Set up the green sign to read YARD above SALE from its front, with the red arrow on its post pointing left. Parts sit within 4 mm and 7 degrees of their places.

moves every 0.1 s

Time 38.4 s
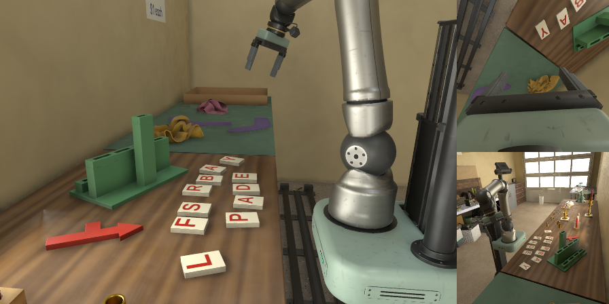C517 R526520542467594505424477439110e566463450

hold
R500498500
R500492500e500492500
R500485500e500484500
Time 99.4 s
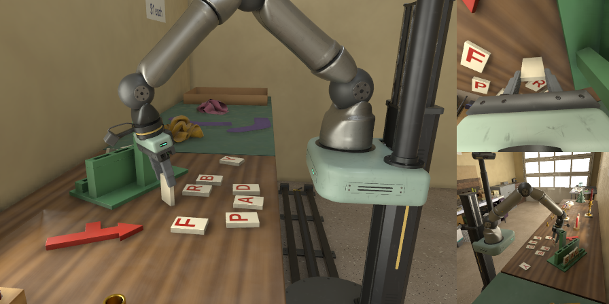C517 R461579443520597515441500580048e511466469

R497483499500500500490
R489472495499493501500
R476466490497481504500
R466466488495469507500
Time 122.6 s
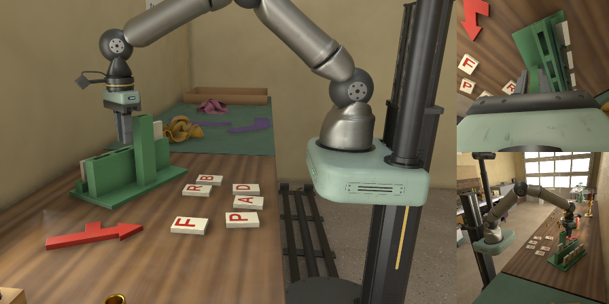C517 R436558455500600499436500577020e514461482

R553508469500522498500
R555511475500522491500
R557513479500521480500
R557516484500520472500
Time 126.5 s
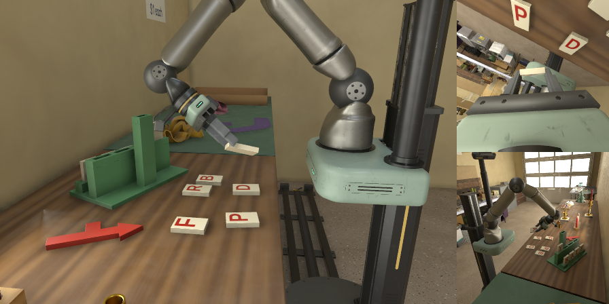C517 R501552441571568483475548584048e520455486

R472453499467471520500
R465458501469470521500
R458463504470469521500
R453469508472467522500
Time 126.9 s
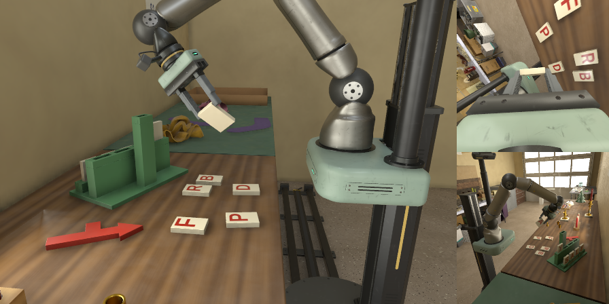C517 R489535441558578478432562540048e527451493

R449474512474466522500
R448477517475464520500
R448480524476461517500
R450484531477460515500
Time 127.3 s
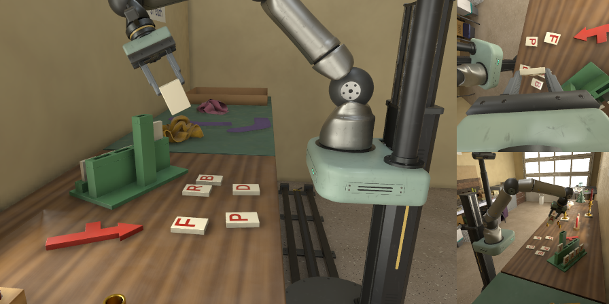C517 R463522449546585473413536465048e519459501

R452487536478459514500
R457494542481464512500
R462503546485471509500
R469516546491481505500
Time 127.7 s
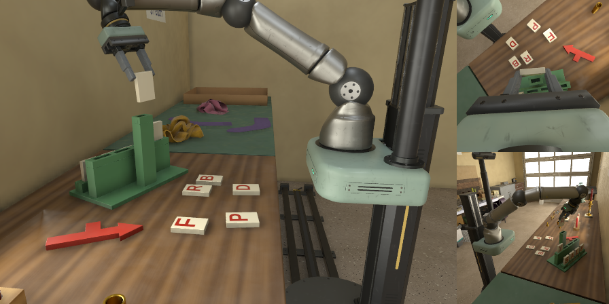C517 R444518468545585472442504419048e505476504

R476534539496492502500
R484548529
R491557519
R496553510501499500500
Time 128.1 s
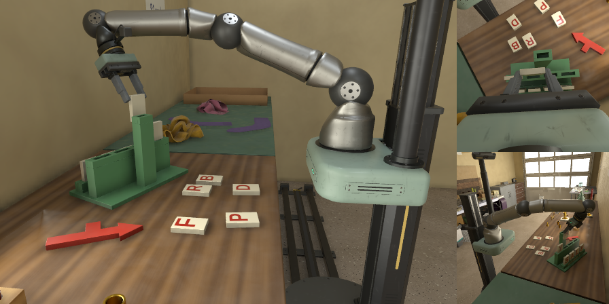C517 R436538481545585472448500415048e499489508

R498541504
R499527501
R500513500
R500504500
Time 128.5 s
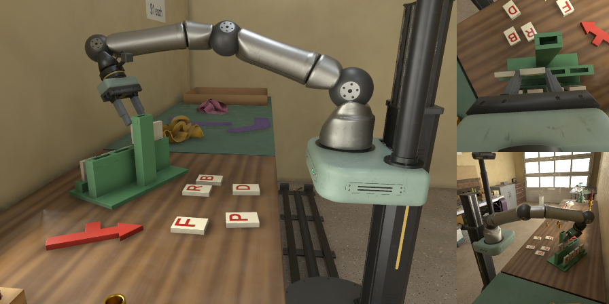C517 R435551482546585473448500414048e498493510

R500501500
R500501499
R500501499
hold
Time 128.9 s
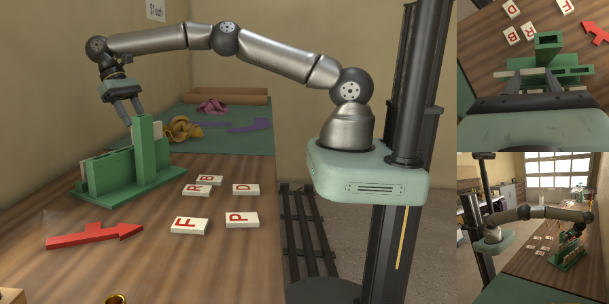C517 R435551482545585473448500414048e498494510

hold
hold
R500501500
R500503500499500500500
R500505501
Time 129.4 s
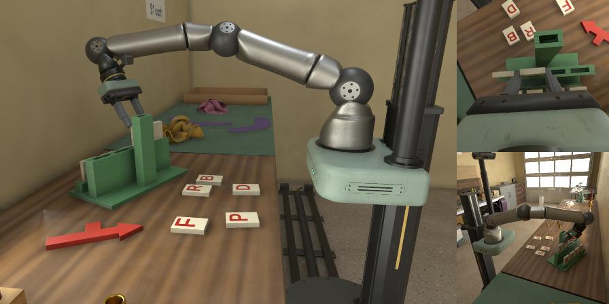C517 R435552482545585472448500414048e498494510

R500507501
R500510500
R500511500
R500508500
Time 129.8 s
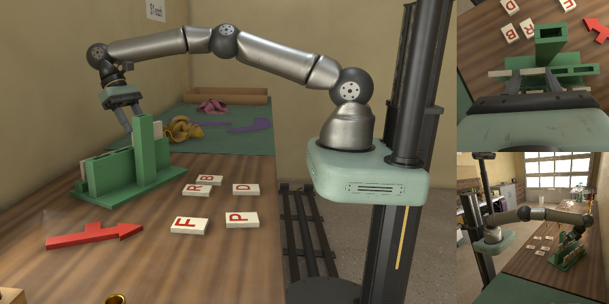C517 R435556482545585472448500414048e498495511

R500505500
hold
hold
R500502500500500500510
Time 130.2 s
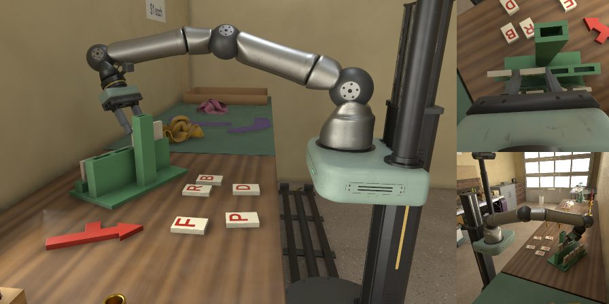C517 R435557482546585472448500414050e497496511

R500502500500500500506
hold
R500500500
R498493501
